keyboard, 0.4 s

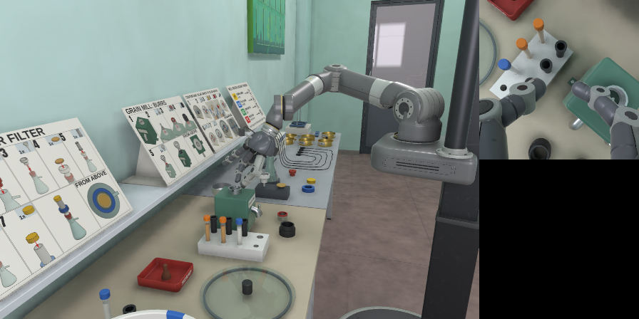R 1 387 1110, -51 84 -19, -34 0 94, 31, tips 0 -28 176, 30 124 157, 0 26 178, -30 125 157. Camera 1397, -1 28 96, 100 2 0

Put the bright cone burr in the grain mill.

> d44 f28 w79 i1 l1
